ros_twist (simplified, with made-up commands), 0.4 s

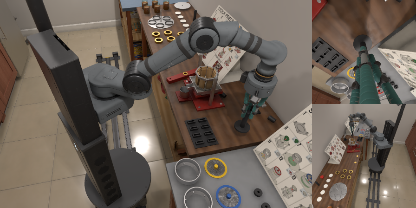R 464 -448 935, 0 0 -100, 91 -41 0, 20. Base. Camera -219 -708 1648, 42 55 -72, 79 -62 -1

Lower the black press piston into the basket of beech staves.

twist: {linear: {x: 0.039, y: 0.055, z: 0.213}, angular: {x: 0.00, y: 0.00, z: 0.00}}
gripper: {position: 0.011}
cmd_vel: {linear: {x: 0.000, y: 0.000}, angular: {z: 0.000}}
